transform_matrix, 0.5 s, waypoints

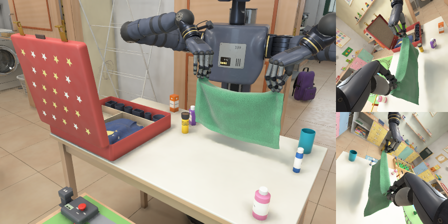R 489 -26 277, 7 8 -99, 63 77 11, 0, tips 15 41 125, 21 54 126, 2 50 126, -12 47 122, -27 49 109. L 553 219 277, 4 -10 -99, -35 93 -11, 0, tips 14 -39 125, 21 -52 126, 7 -53 126, -13 -47 121, -28 -49 110. Base. Camera 1435 230 533, -85 -36 -38, -39 92 0
right matrix: -0.771 0.633 0.066 0.489 0.637 0.766 0.085 -0.026 0.003 0.108 -0.994 0.277; gripper: 0.000; thumb: 0.015 0.041 0.125; index: 0.021 0.054 0.126; middle: 0.002 0.050 0.126; ring: -0.012 0.047 0.122; little: -0.027 0.049 0.109
left matrix: -0.936 -0.349 0.040 0.553 -0.352 0.931 -0.099 0.219 -0.003 -0.107 -0.994 0.277; gripper: 0.000; thumb: 0.014 -0.039 0.125; index: 0.021 -0.052 0.126; middle: 0.007 -0.053 0.126; ring: -0.013 -0.047 0.121; little: -0.028 -0.049 0.110
base: 0.000 0.000 0.000

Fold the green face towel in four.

right matrix: -0.771 0.633 0.066 0.489 0.636 0.767 0.085 -0.026 0.003 0.107 -0.994 0.277; thumb: 0.021 0.080 0.102; index: 0.019 0.030 0.115; middle: 0.005 0.038 0.119; ring: -0.012 0.047 0.121; little: -0.027 0.050 0.109
left matrix: -0.936 -0.349 0.040 0.553 -0.351 0.931 -0.098 0.220 -0.003 -0.106 -0.994 0.277; thumb: 0.020 -0.078 0.102; index: 0.019 -0.028 0.114; middle: 0.005 -0.040 0.119
